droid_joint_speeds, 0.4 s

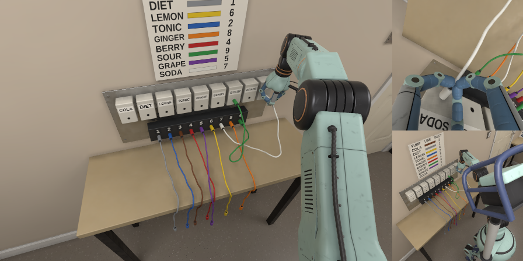R joints 29 46 44 9 76 -121, 604 -305 1046, 15 1 -99, -3 100 0, 0, tips 0 -13 133, 5 2 134, -5 2 133. Torso joints 262. Base. Camera 51 187 1515, 69 -20 -69, -28 -96 0

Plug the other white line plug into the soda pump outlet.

[0.09, -0.40, 0.91, 0.49, -0.98, -0.42, 0.85, 0.000, 0.000, 0.000, 0.000, 0.000, 0.000, 0.000, 0.000, 0.000, 0.000, -0.001, 0.000, -0.001]
